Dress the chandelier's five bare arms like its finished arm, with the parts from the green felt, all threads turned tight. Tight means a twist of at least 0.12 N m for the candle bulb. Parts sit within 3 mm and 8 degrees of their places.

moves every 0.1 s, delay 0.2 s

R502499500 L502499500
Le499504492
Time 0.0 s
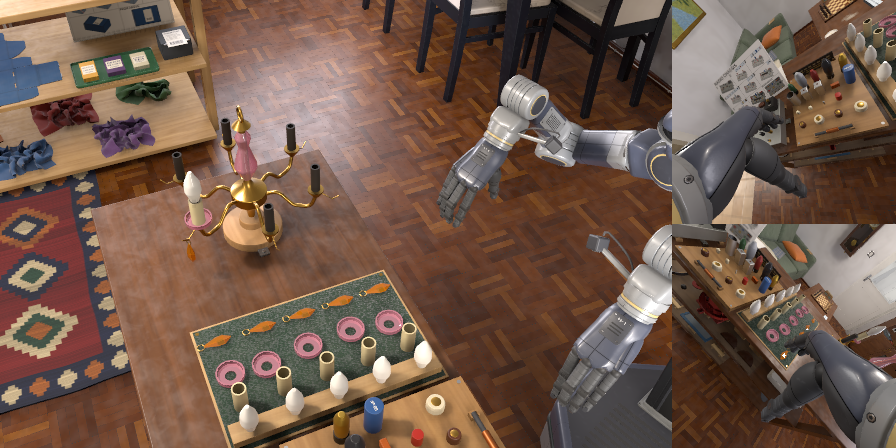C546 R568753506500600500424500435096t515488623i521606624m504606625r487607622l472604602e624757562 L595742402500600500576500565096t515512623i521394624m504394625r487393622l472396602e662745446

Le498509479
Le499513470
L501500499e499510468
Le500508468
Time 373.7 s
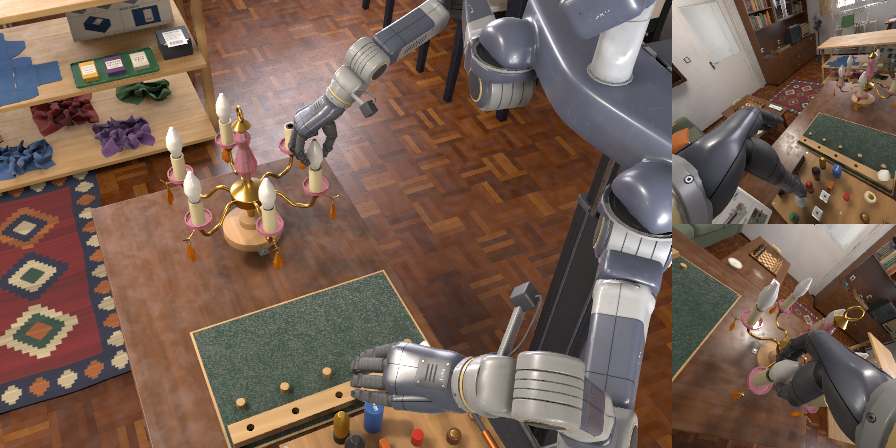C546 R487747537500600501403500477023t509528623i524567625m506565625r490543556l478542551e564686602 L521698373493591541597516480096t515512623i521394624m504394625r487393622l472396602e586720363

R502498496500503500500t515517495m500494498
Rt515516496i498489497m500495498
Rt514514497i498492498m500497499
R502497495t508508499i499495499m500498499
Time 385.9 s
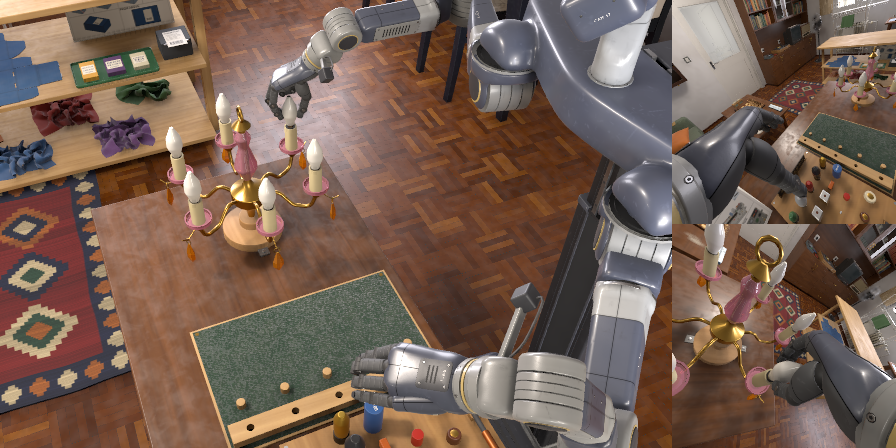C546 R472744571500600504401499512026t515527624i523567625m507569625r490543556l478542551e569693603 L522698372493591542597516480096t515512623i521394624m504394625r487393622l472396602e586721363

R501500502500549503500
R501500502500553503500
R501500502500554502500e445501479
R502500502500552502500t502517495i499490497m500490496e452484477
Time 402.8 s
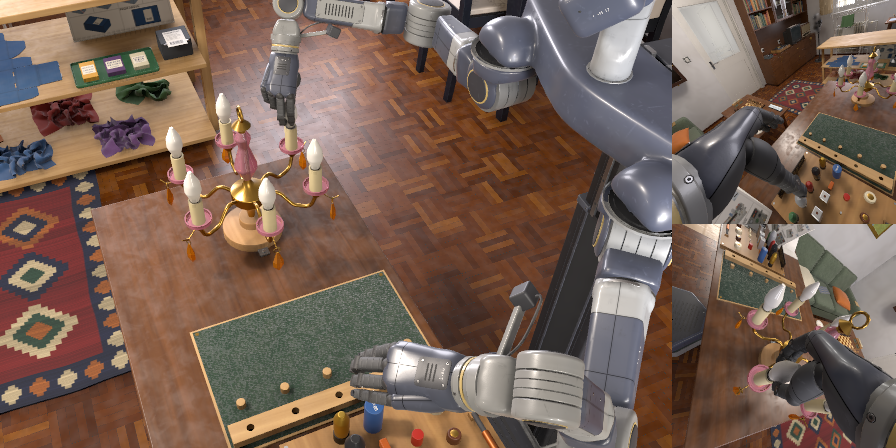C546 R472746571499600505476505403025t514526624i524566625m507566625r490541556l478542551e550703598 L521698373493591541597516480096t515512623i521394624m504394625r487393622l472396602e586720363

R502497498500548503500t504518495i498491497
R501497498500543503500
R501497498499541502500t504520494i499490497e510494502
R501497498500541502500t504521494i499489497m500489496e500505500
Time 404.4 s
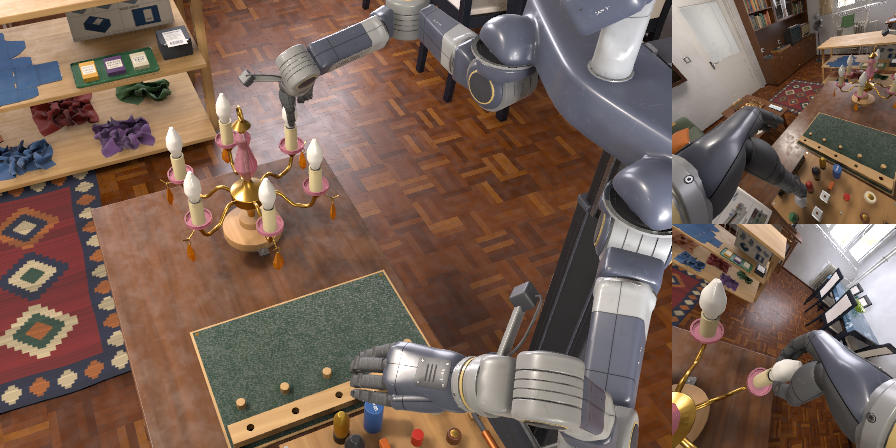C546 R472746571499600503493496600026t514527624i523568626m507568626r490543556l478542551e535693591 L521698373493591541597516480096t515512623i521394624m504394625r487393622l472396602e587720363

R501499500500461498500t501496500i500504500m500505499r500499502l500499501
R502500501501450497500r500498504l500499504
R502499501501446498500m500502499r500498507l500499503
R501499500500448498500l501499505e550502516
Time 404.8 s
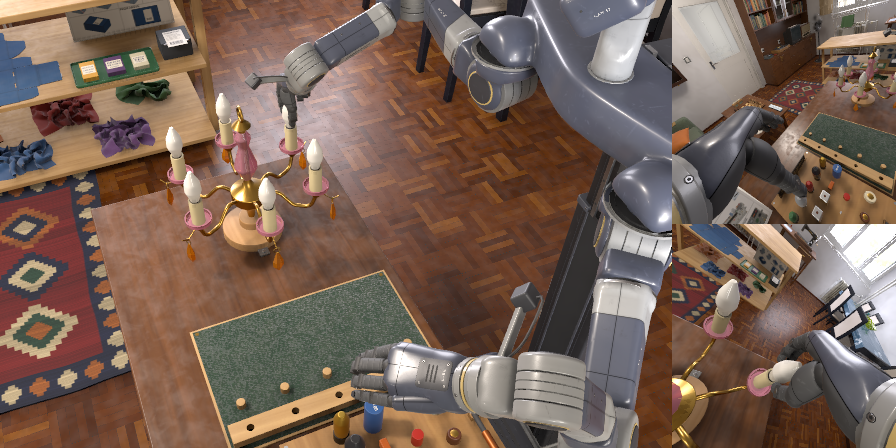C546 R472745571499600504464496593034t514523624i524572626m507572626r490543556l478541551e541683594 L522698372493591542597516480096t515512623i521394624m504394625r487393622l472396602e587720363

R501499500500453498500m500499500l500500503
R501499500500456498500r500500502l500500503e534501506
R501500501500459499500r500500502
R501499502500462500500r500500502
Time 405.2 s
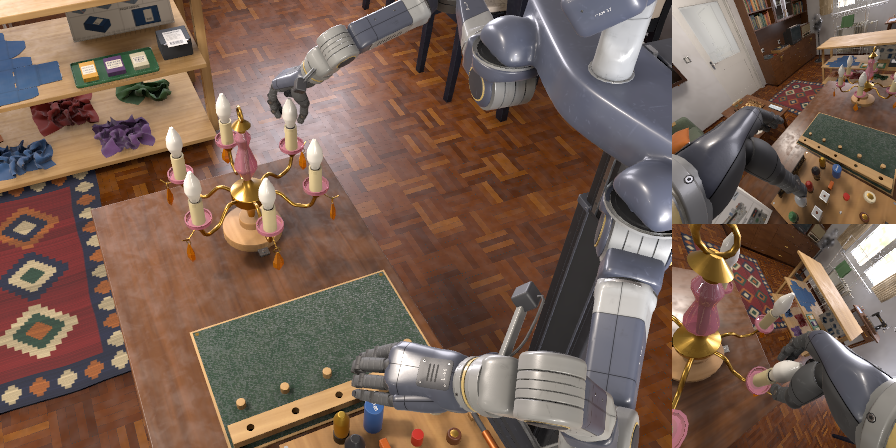C546 R472745571500600504409498541038t515521624i524574626m507574625r490541563l478540556e562683602 L522698373493591541597516480096t515512623i521394624m504394625r487393622l472396602e586720363

R500499501500464499500r500500502l501500501
R500499501500464499500
R500499501500463499500e493532500
R500499501500462499500l500499501e484543497
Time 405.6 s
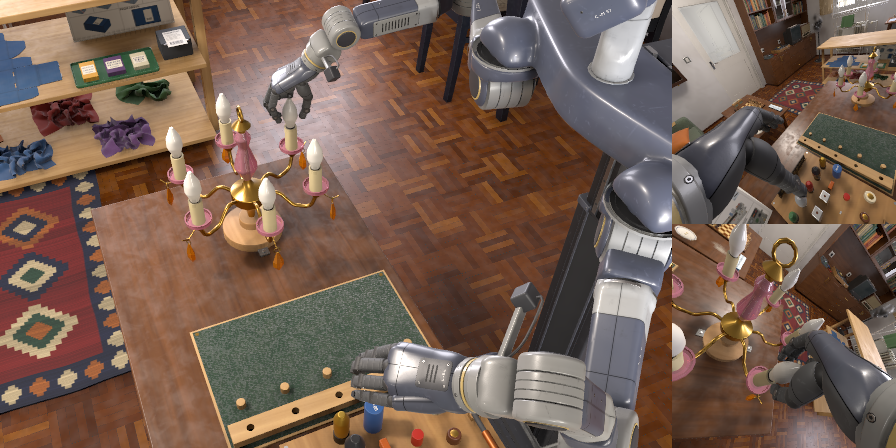C546 R472745571500600505401501483038t515521624i524574626m507573625r490541565l478540558e570687603 L522698373493591542597516480096t515512623i521394624m504394625r487393622l472396602e586720363

R501500500500456498500
R502501500501449497500t500503501i500495500m500496500
R501499500501446498500t500504501i500494500m500495500
R501499500501448498500t500504500i500494500m500495500
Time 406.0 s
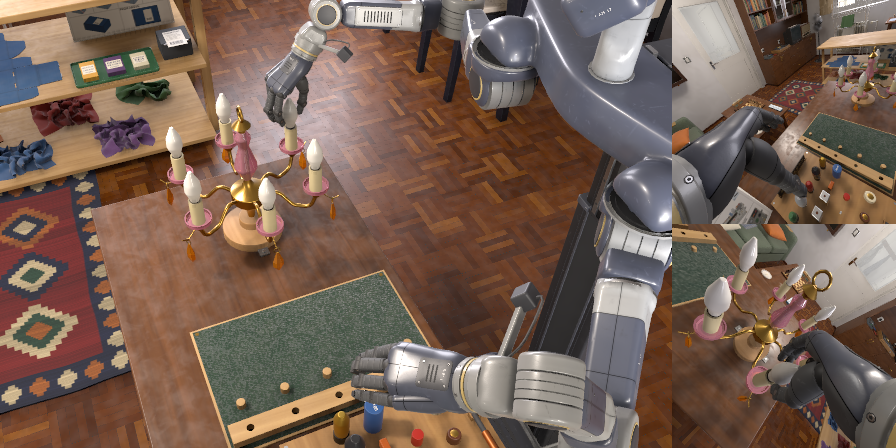C546 R472745571499600504429502429038t515521624i524574626m507573625r490541566l479539559e564702602 L522698373493591541597516480096t515512623i521394624m504394625r487393622l472396602e586720363

R501499500501461498500t500500499i500495500m500495500
R501499499501477498500t501507498i500497499m500498499e476490491
R502499500501496499500t501517496i499494498m499495498r500500497l501500498
R502498501501514501500t501523494i499492497m499494497
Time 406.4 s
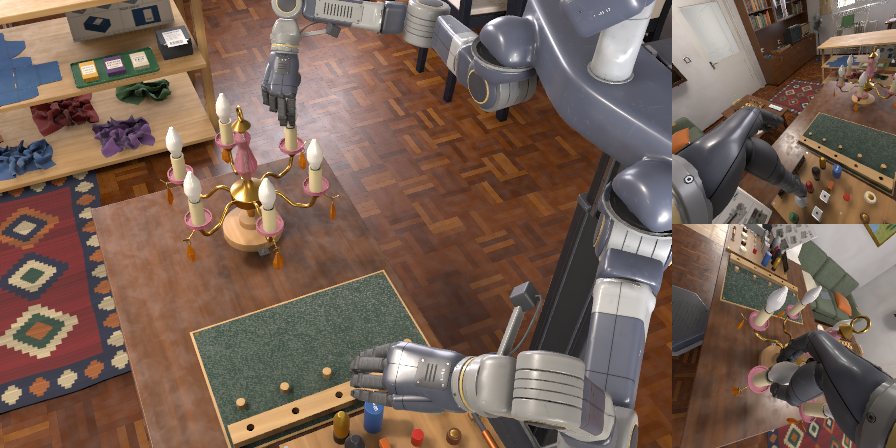C546 R472745571499600503494503400030t515522625i524567626m507568625r490541566l478539559e546702596 L521698373493591541597516480096t515512623i521394624m504394625r487393622l472396602e586720363

R502498500501533502500t501518496i499493498m500495498r500500497l501500497
R502498499500547502500i499492498m500494498r500500497e542505513
R501498499499552503500l500500498
R501498499500551503500t503520495i499490498m500492497r500500497l500500498
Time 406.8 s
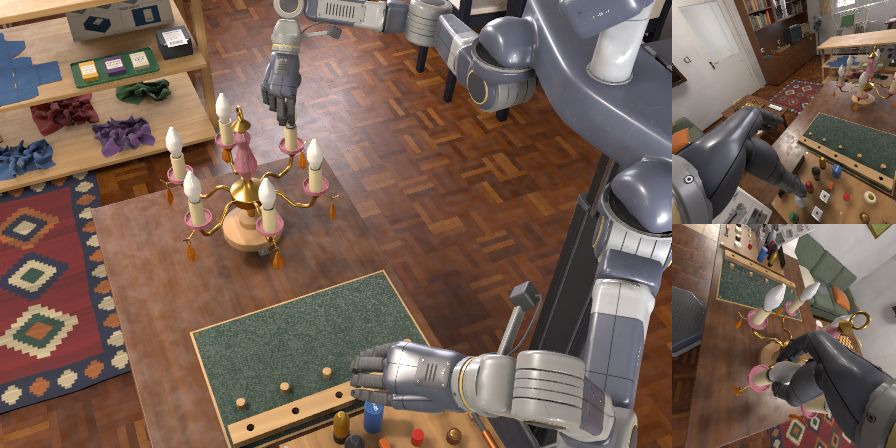C546 R472746571499600505476504403027t514525624i524567625m506567625r490540563l479539557e551703598 L521698373493591541597516480096t515512623i521394624m504394625r487393622l472396602e586720363

R501498499500547503500t503522494i498489497m500490497r500500497l500501498e531487506
R501498498499542503500t504523493m500490496l500501498
R501498498499540502500i498489496r500501497l500501498e510486502
R501499498500540502500l500501498e500501500
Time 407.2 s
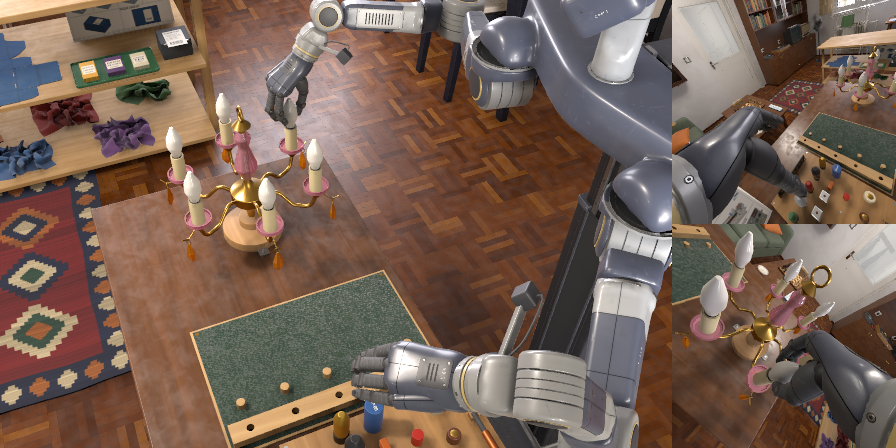C546 R472746571500600505415502447026t514526624i524567625m506567625r490540560l479540554e568701602 L522698373493591541597516480096t515512623i521394624m504394625r487393622l472396602e586720363

R501499499501540502500e491507499
R501498499500541502500r499501499l500501499
R500498499500544503500
R500498499501548503500e459498493
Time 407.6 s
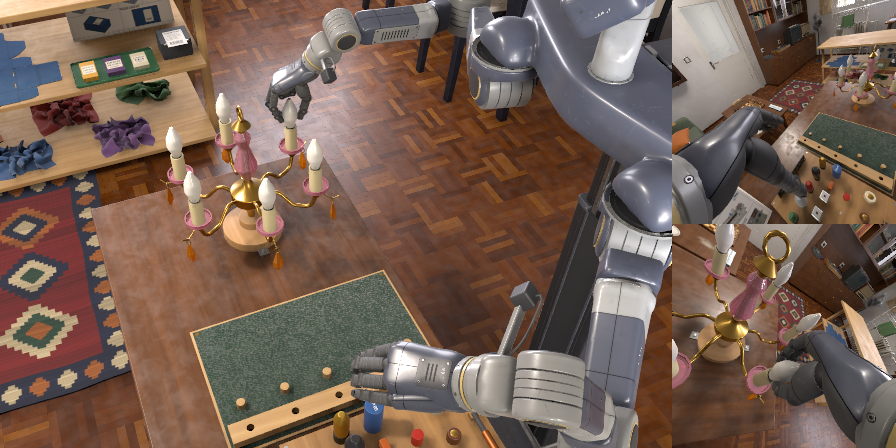C546 R472746571500600504400500506026t514527624i524567625m506568625r491541557l478541552e569700603 L522698373493591541597516480096t515512623i521394624m504394625r487393622l472396602e586720363

R500498499501551502500t505521494i498487497m499489496r500501499
R500498500501553502500e444501482
R500498500501554502500e444489478
R500498500501550502500t503514496i499491497m500493497e451473478
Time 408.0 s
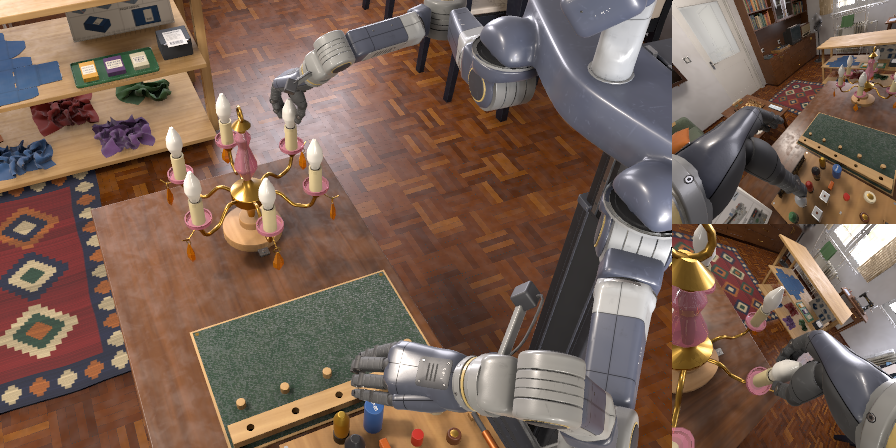C546 R472746571500600503429497570026t514527624i524567625m506568625r490542556l478542551e554700600 L522698373493591541597516480096t515512623i521394624m504394625r487393622l472396602e586720363

R501498500501537502500t500503499i500498499m500498499e466473481
R501497500501520501500t500499500i500501500m500501500e480475487
R501497500501500499500t500498500i500502500m500502500e495470495
R501497501501482499500t500497500i500503500m500503500e510470503
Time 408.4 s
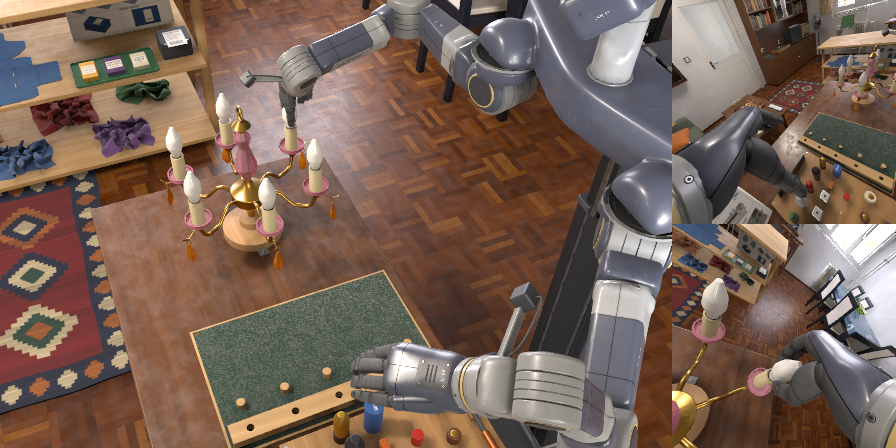C546 R472746571499600503492497600027t514526624i524568626m505568625r490543556l478542551e535693592 L521698372493591542597516480096t515512623i521394624m504394625r487393622l472396602e586720363

R502498501501464498500t500496500i500503500m500503500
R502499500500452497500i500503500
R502499500500447498500m501501500r500499502l500499501
R501499501500448499500r500498506l501497503e550502517
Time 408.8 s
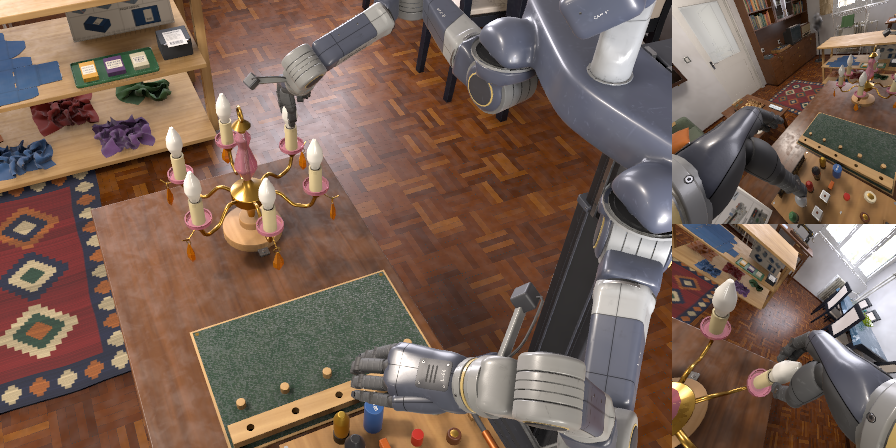C546 R472746571499600504468496595034t514523624i524571626m505572625r490543556l478542551e540682593 L522698372493591541597516480096t515512623i521394624m504394625r487393622l472396602e586721363

R501499501501452499500t501499501r500499505l501498505
R501500500501455498500r500499503e535502507
R501500500500459498500r500500502l500500502
R501499501500463499500r500500502l500500502
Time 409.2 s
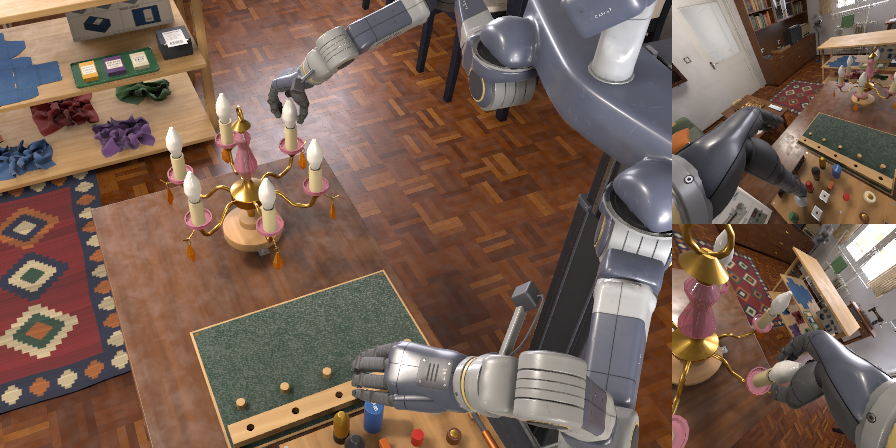C546 R472746571499600504411498545037t514521624i524573626m506573625r490541561l479539554e561682601 L522698373493591541597516480096t515512623i521394624m504394625r487393622l472396602e586720363

R500499501499465499500m500501500r500500502
R500499501499465499500r500500502l500500502
R501499501500465499500r500500502
R501499501500464499500r500500502l500500502e490539499
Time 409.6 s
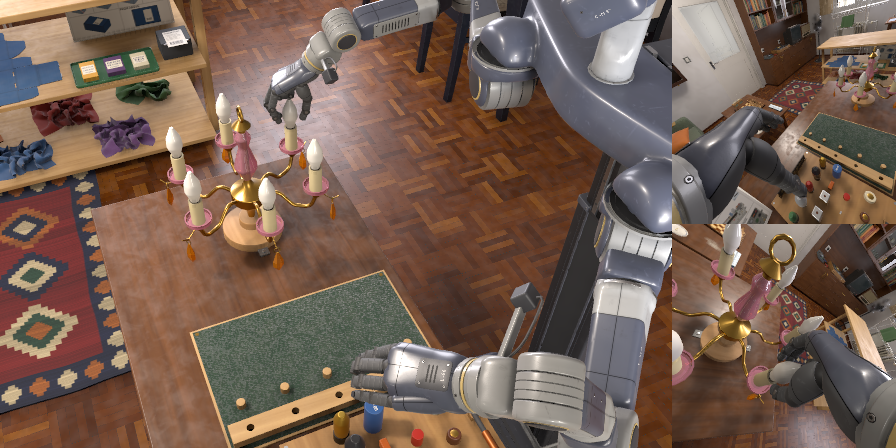C546 R472746571500600504401501488038t515520625i524573626m506573625r490541563l478539557e570685603 L522698372493591542597516480096t515512623i521394624m504394625r487393622l472396602e586720363

R501499500501459499500e480543496
R501501500501452498500t500502500i500498500m500499500
R501500500501448497500t500506500i500494500m500495500
R501499500501446497500t500506500m500495500
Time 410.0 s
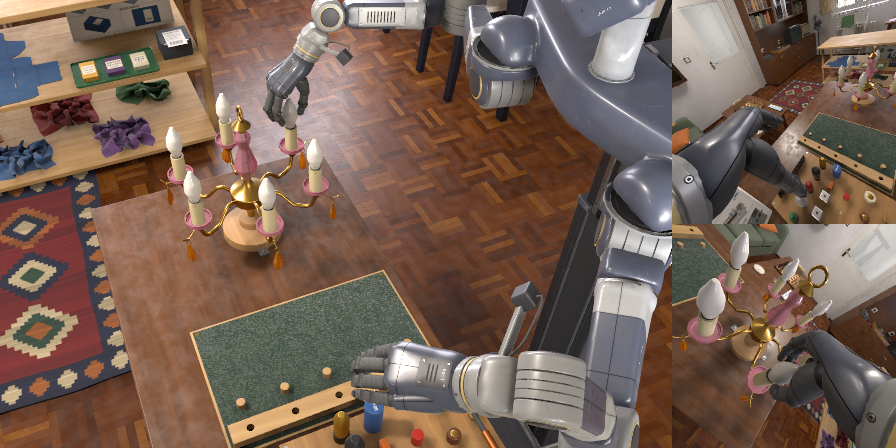C546 R472745571499600504423502436038t515520625i524573626m506574625r490541565l478539559e566700602 L522698373493591541597516480096t515512623i521394624m504394625r487393622l472396602e586720363

R501499500500455498500t500503500i500494500m500495500e455493486
R500498499500470499500i500499500m500499500
R501498499501483499500t500512497i499495498m500496498r500500499l501500499
Rt501521494i499491497m500493497r500500497l501500497
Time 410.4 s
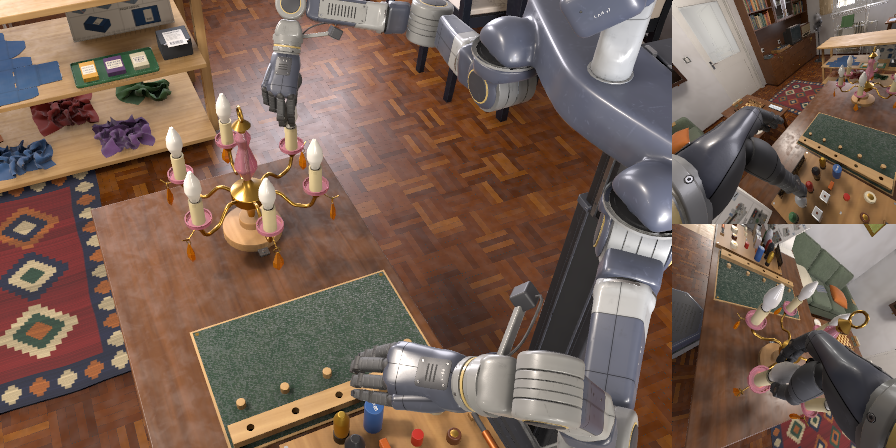C546 R472746571499600503489503401030t515523625i524567626m506569625r490541566l478539560e547702597 L521698373493591541597516480096t515512623i521394624m504394625r487393622l472396602e586720363

Rt502526492i498489497m500491497
Rm500491497r500500497l501500497
Ri498488497m499490497r500500497l501501498
R501498499501505501500l501501498
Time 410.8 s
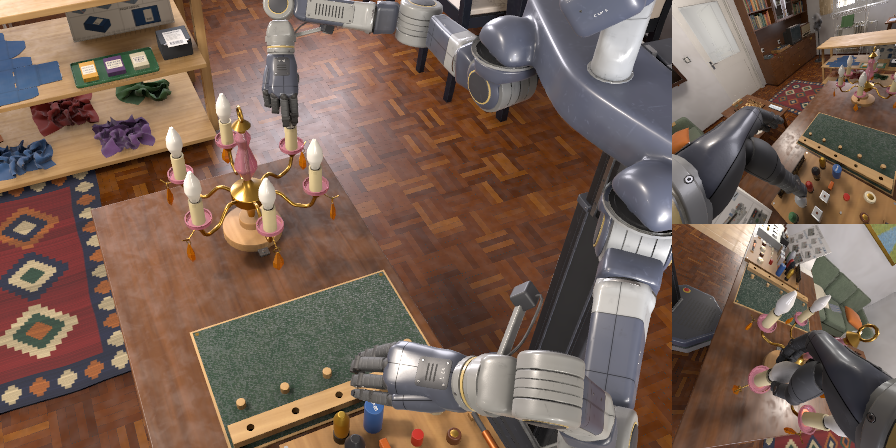C546 R472746571499600503504503400026t516525625i524566625m506567624r490541563l479539557e543701595 L521698373493591541597516480096t515512623i521394624m504394625r487393622l472396602e586720363

R501498499501513501500t501525492r500500497l500500498e511500505
R501498499501527501500l500500498
R501498499501542502500i499489497m500491497r500501497l500500498e538504513
R501498499500544502500t501524493m500492497l500501498
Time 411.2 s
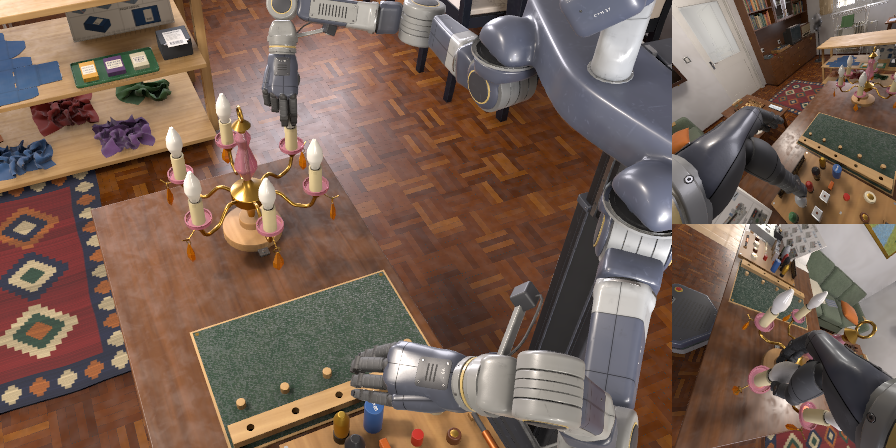C546 R472746571499600503495503400026t516525625i523566625m506566625r490541560l479540554e545702596 L521698373493591541597516480096t515512623i521394624m504394625r487393622l472396602e586720363

R501498499500535502500e529500507
R500498499500529502500t503522494i498491498r499501498l500501499
R500498500500527502500t504520494m500492497l500501499e519493504
R500498500500527502500t505519495i498493498m500493497r500501499
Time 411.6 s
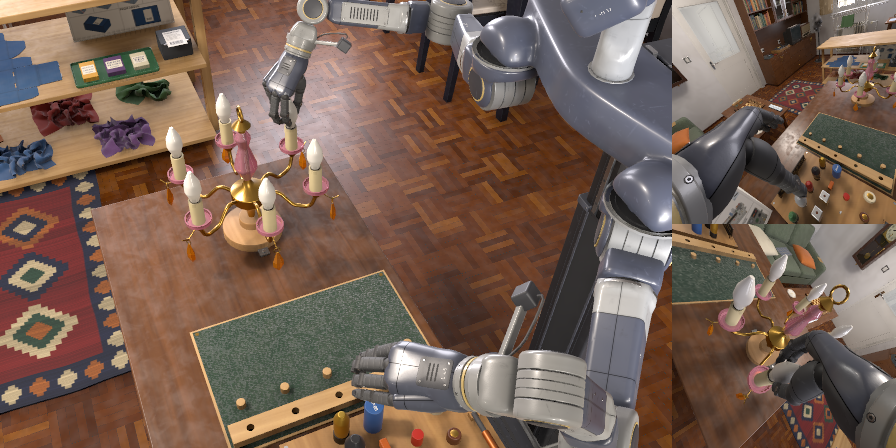C546 R472746571500600504440503420026t513525625i524565625m506567625r490541557l479541552e561703601 L522698373493591541597516480096t515512623i521394624m504394625r487393622l472396602e586720363

R500498500500527502500t506517496r500501499
R501498500500527501500t507516496i499494498m500494498e509485502
R501498500500527501500t509516496
R501498500500527502500
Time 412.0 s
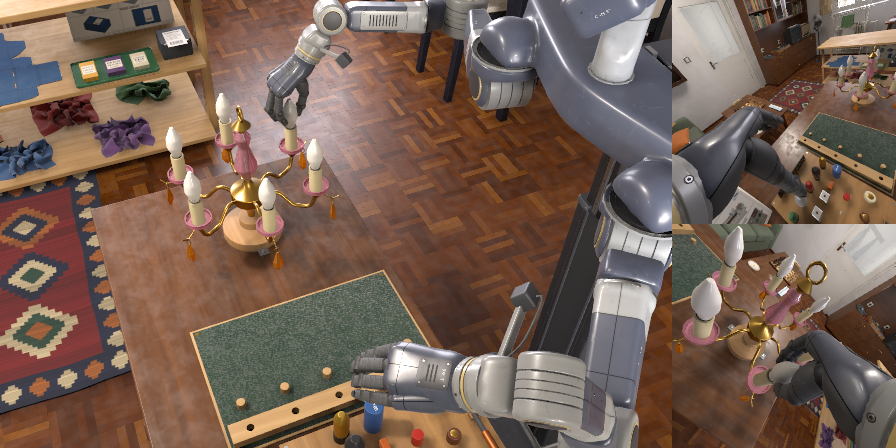C546 R472746571499600504413501451026t511525624i524565625m506567625r490542556l478542551e569700603 L522698373493591541597516480096t515512623i521394624m504394625r487393622l472396602e586720363

R501498499500527502500t510516496i498493498m499493498e498484501
R501497498499520501500t511517495i498491497m499493497
R501497498500509501500t510518495
R501497499500503500500t510519495m500492497
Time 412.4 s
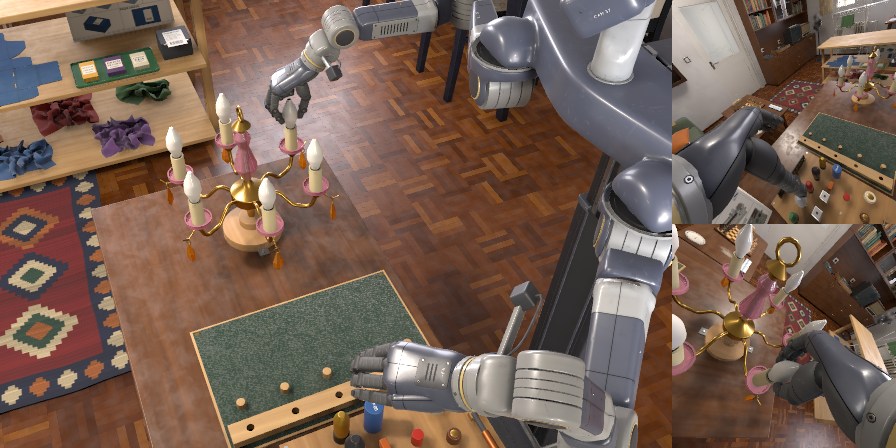C546 R472746571499600505401499489026t512526624i524566625m506567625r490543556l478542551e571694603 L521698373493591541597516480096t515512623i521394624m504394625r487393622l472396602e586720363

R501497499t511522494i498490497m500491497
Rt512523493i497489497
R501497499500506500500
R501497499500514501500
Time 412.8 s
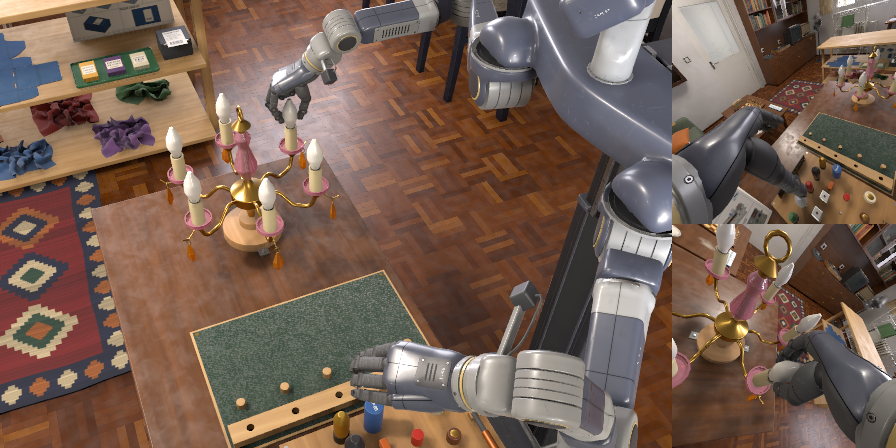C546 R472746571499600504400499497025t512526624i525565625m506567625r490543556l478542551e570693603 L521698373493591541597516480096t515512623i521394624m504394625r487393622l472396602e586720363

R501497499500525501500
R502497498500537501500t514522494e475502498
R501497498500541502500t512520495i498490497m499492497
R501497500500536502500t511518495e467498494
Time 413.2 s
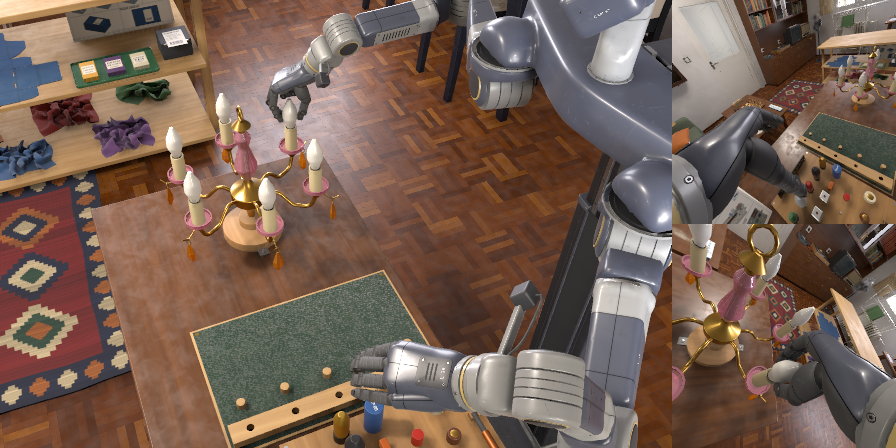C546 R472746571499600504402499517025t512526624i524566625m506566625r490543556l478542551e568692603 L522698373493591541597516480096t515512623i521394624m504394625r487393622l472396602e586720363

R502496502501530501500t503514496i498493498
R504497503501528501500t496508497i499496498m500493497
R506497504500528501500t493504499i500497499m500492497
R506497504500527500500i500498499m500490496e473501490
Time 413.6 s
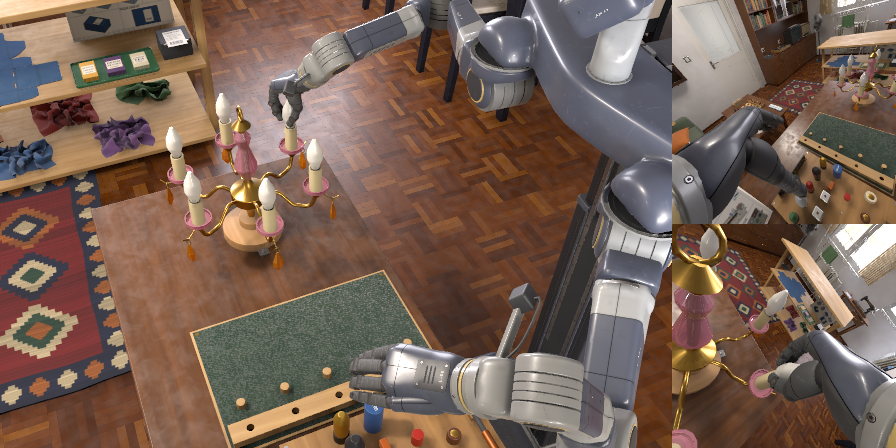C546 R471746570499600504424496565016t525534623i523562625m506568625r490543556l478542551e555693600 L521698372493591542597516480096t515512623i521394624m504394625r487393622l472396602e587720363

R506498503500527500500t495508498i499496499m500487495e472499488
R507498503501528500500m499488495e473499488
R508498503501528500500t497508497i499498499m499491496e476493488
R508498502500527500500m499490496e476484486
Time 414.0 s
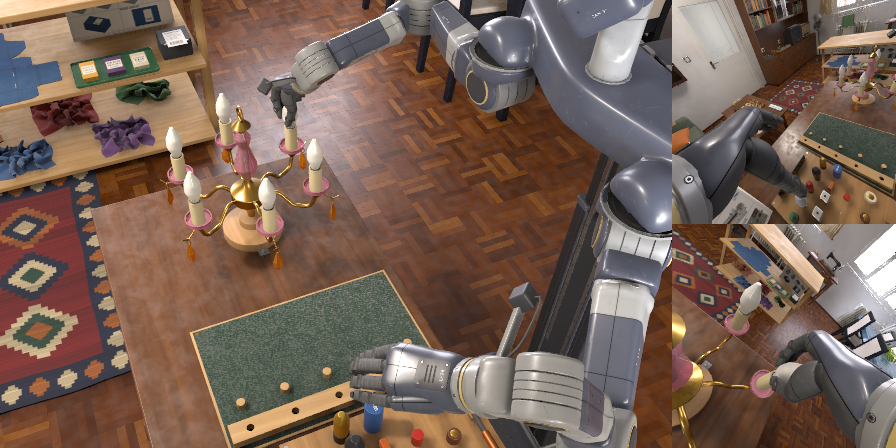C546 R470746570498600503455496589020t520531624i524562624m507570626r490543556l478542551e544694596 L521698372493591541597516480096t515512623i521394624m504394625r487393622l472396602e587721363

R508498502500523499500m499487495e481482488
R508498502500513499500t500513497i499495499m499485495
Rt500519495i498492498m499484494
R507498500500502498500t500520494
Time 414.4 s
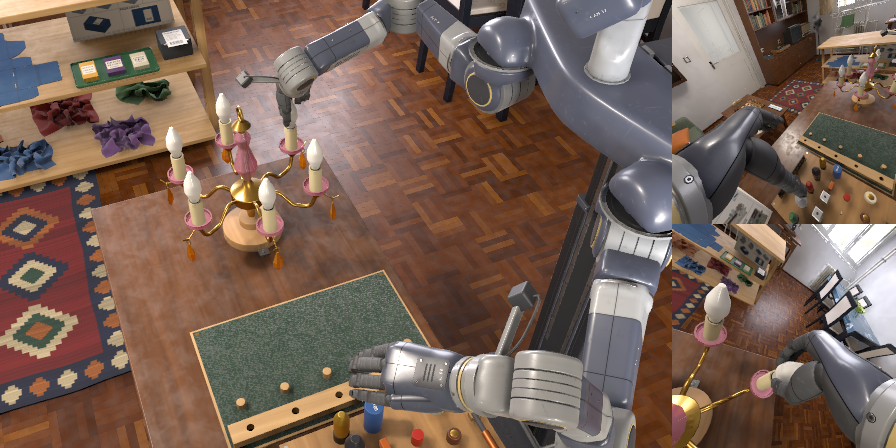C546 R470746571498600504492496600023t518528624i524563625m507570625r490543556l478542551e535689591 L521698373493591541597516480096t515512623i521394624m504394625r487393622l472396602e586721363

Rt500519494i498493498m499486494
Rt500516495i499494498m499489495
R508498500500503499500t500514496i499495498
R507498500500509499500i499496498m499487494e492492494
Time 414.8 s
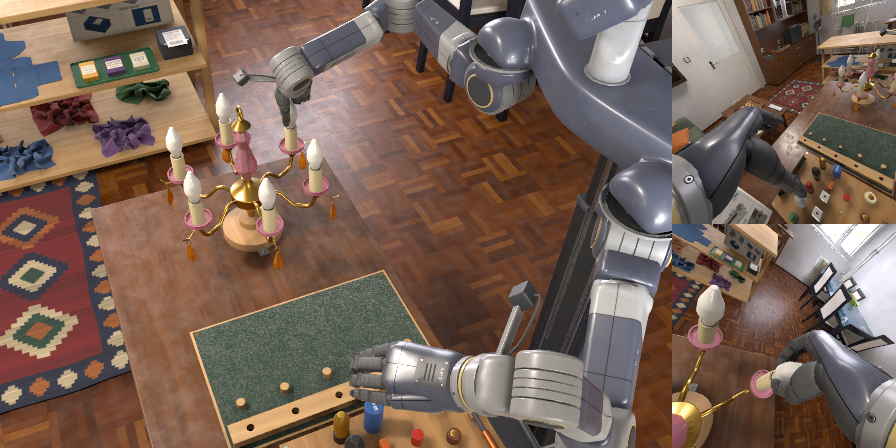C546 R470746571498600504496496600023t517528624i524563625m507569625r490543556l478542551e534688590 L521698373493591541597516480096t515512623i521394624m504394625r487393622l472396602e586721363

R507498500500519499500t499514496e485484488
R508498500499532500500t500516495i498494498m499485494e479478481
R508498500499542500500t503518495m499483494e476477476
R507497500499545501500t504520494i498492498m499484494e477483476
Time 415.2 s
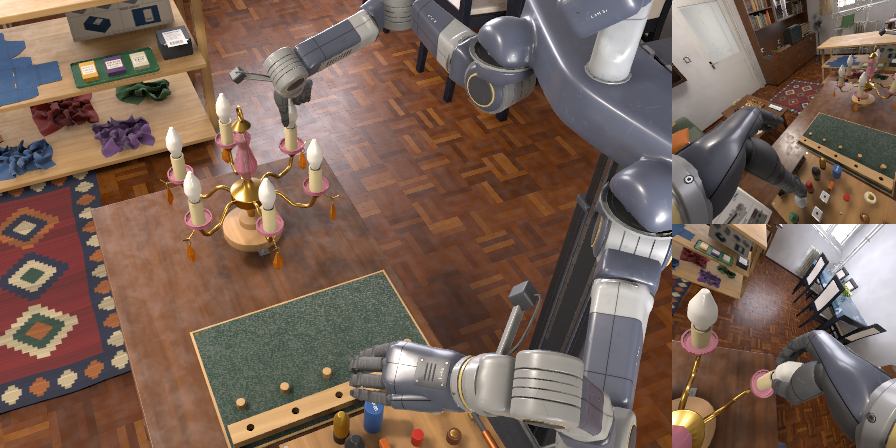C546 R470746571498600504509496599023t515528624i524563624m507570625r490543556l478542551e531685588 L521698373493591541597516480096t515512623i521394624m504394625r487393622l472396602e587720363

R507497499499545501500t505521494e479494479
R505497498499545501500t507521494e483500482
R504497498499541501500t506513497i498495499m499492497e486500485
R503496498500530501500t503502500i499498500m500499500e491498489
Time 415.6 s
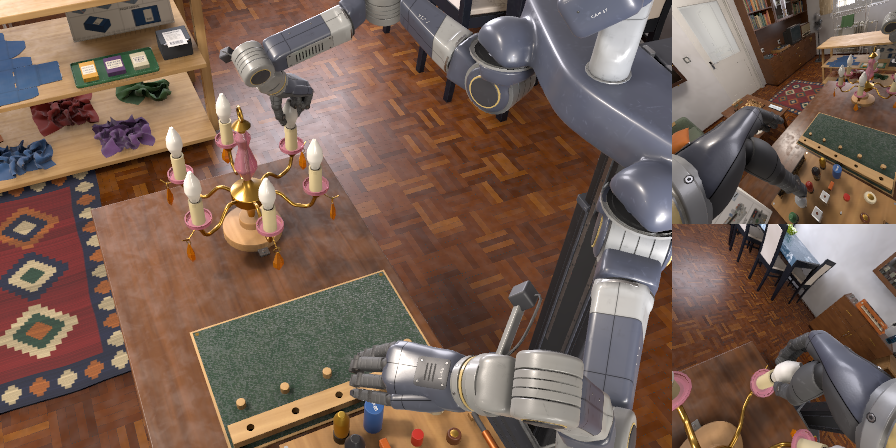C546 R471746572498600504568498574024t511527624i525564625m507568625r490543556l478542551e522678579 L521698373493591541597516480096t515512623i521394624m504394625r487393622l472396602e586720363

R502497499500515500500t503499500i500500499m501502500e494499493
R501497500499498499500t503497500i500500499m501504500
R502498500499483499500t502497500i500502499m500505500e502502503
R502499500500467499500t502495500i499504500m500506500r500499501l500499501e508505510
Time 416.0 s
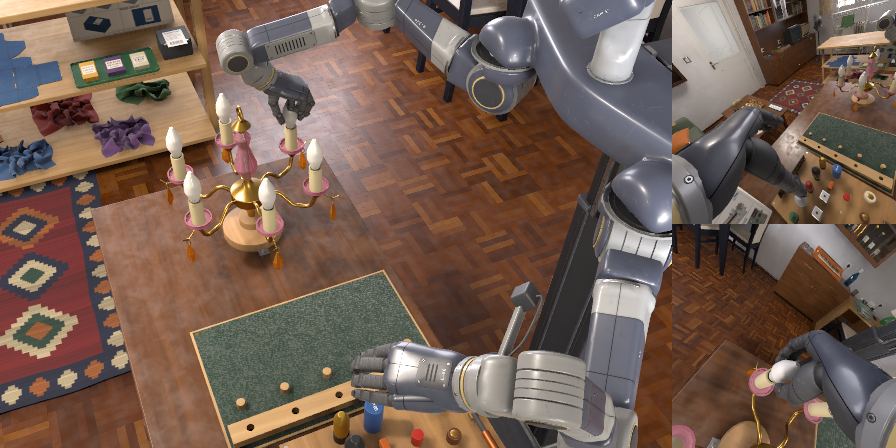C546 R472746571499600505592499538028t509525624i525567626m507569625r490543556l478542551e519678575 L522698373493591541597516480096t515512623i521394624m504394625r487393622l472396602e587720363

R501500500500456498500t503496500i499505500m499503500r500499502e511503513
R501500500500453498500t503498500i499504500m499500500r500498506l501498505e515499515
R501500500501453498500r500499504l501499504e518500517
R501499500501453498500l501498504
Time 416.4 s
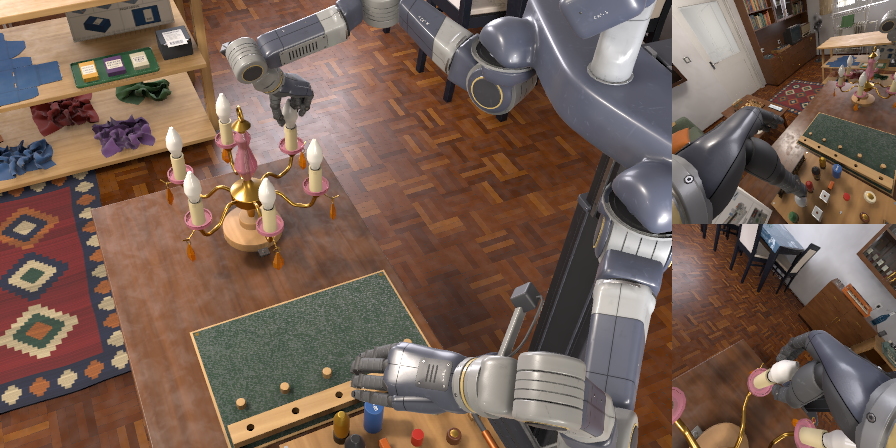C546 R472746571499600504566497575038t513520624i525571625m507575625r490542557l478541552e522678579 L522698373493591542597516480096t515512623i521394624m504394625r487393622l472396602e586720363

R501499500500453498500r500501504l501499503e527496520
R502500500500453498500
R502500500500453498500l500500502e537500522
R502499500500452498500r500500502
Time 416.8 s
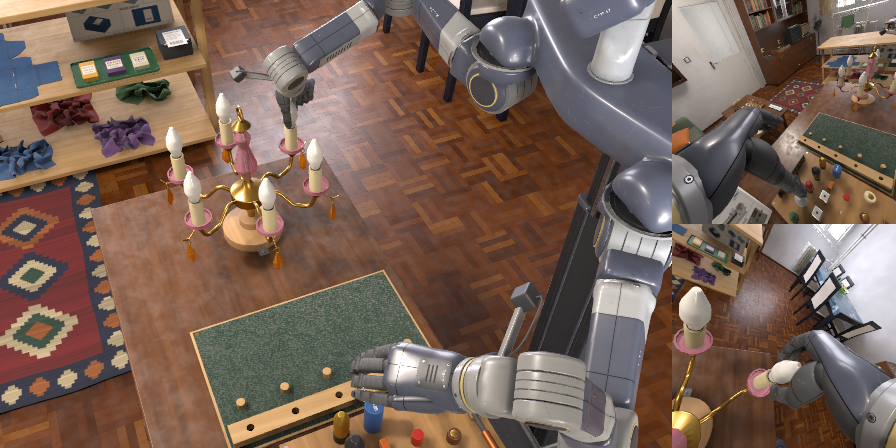C546 R472746571500600504498496600039t514520624i524573625m506574625r490541562l479539557e532677588 L522698372493591542597516480096t515512623i521394624m504394625r487393622l472396602e586720363

R501500500500452498500l500500501e545498519
R501499500500453499500r500499501
R502500500500455499500r500499501e542500511
R501500500500459498500
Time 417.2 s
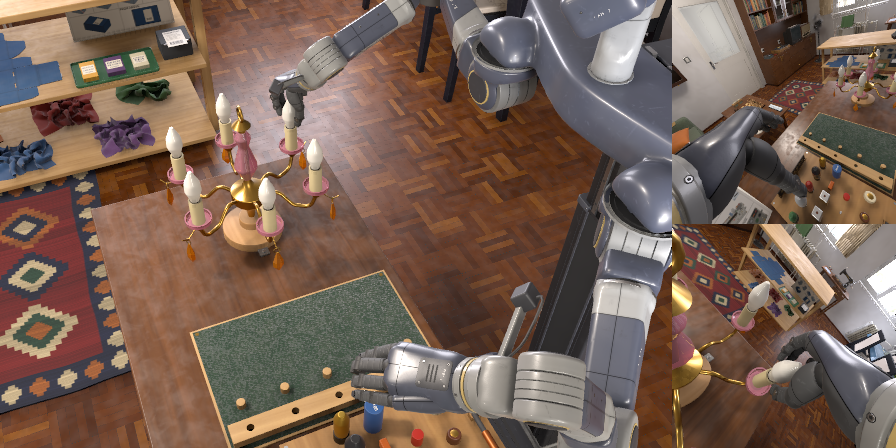C546 R472746571500600505431497572039t514520624i524573625m506574625r490541565l479538559e551676597 L522698373493591542597516480096t515512623i521394624m504394625r487393622l472396602e586720363

R501500501499462498500t501501500i500499500m500499500e525496503
R501500501499466499500t501505500i500496500m500495500e517495501
R500499502499469499500
R500499502499469499500t500504500i500496500m500495500
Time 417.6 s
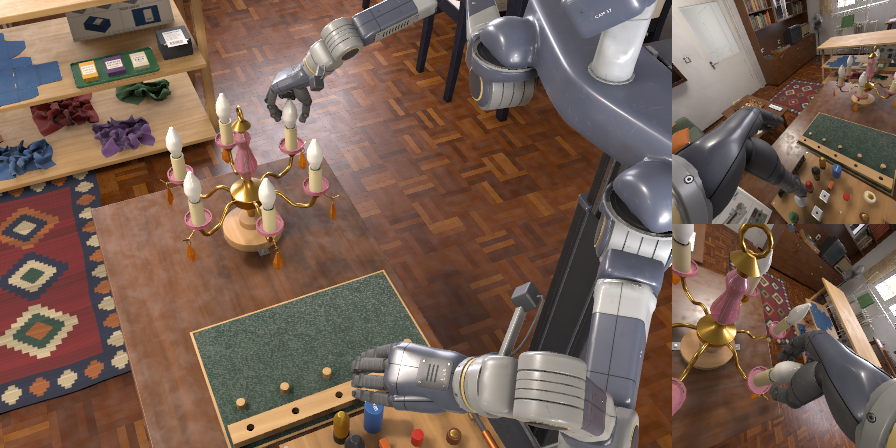C546 R472746571500600505401499515038t515520624i524573625m506573625r490540566l479538559e566675601 L522698373493591542597516480096t515512623i521394624m504394625r487393622l472396602e586720363

R501499500500473499500t500504500i500496500m500501500e502522504
R501499501500479500500t499499500i500496500
R501499500500490500500t500504499i499499500m500497499l500501500
R501500500500505500500t500514497i499496499m500492498r500500497l500501498
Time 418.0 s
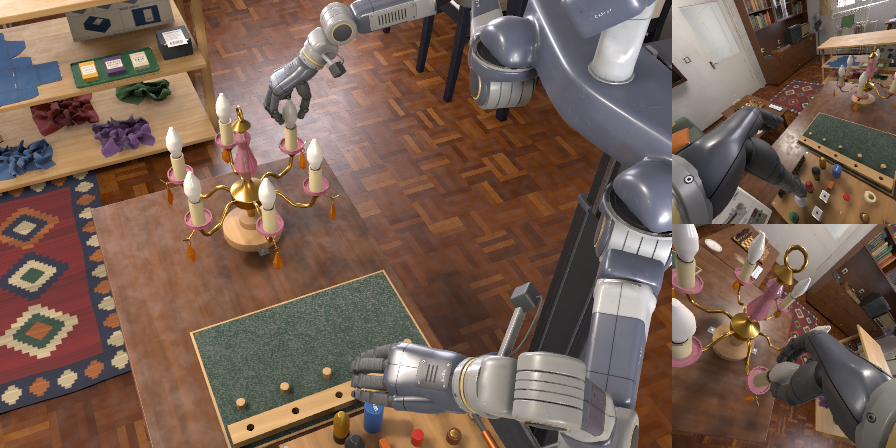C546 R472746571499600505404501471030t516524624i524568625m506569625r490540566l479538559e570681602 L522698373493591541597516480096t515512623i521394624m504394625r487393622l472396602e586720363

R501500500500515501500t501517495i499494498m500491497l501500497e499480497
R501499500500520501500t501516496r500500497l501500497
R501499500500522501500t503517495i499493498m499491497r500500497l501501498e495482496
R500499501500523501500t505519495i498492498m499489497r500500497l500500498e494493498
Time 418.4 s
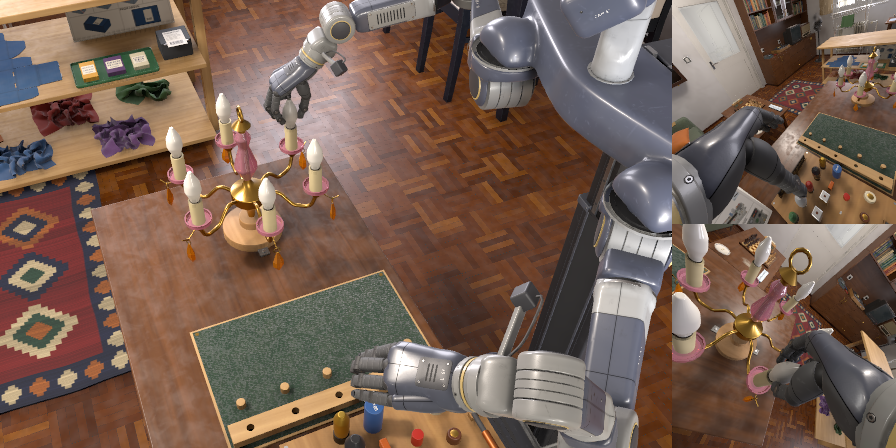C546 R472746571499600504404500472027t514525624i524566625m506568625r490540564l479539557e570680602 L522698373493591541597516480096t515512623i521394624m504394625r487393622l472396602e586720363

R500498501500523501500t508521494i498491498m499488496r500500497l500500498
R501498500500523501500t509522494m500488496r500500497l500500498e490500499
R501498501500517501500t510523494l500501498
R501497502500508501500t511523493r500501497l500501498
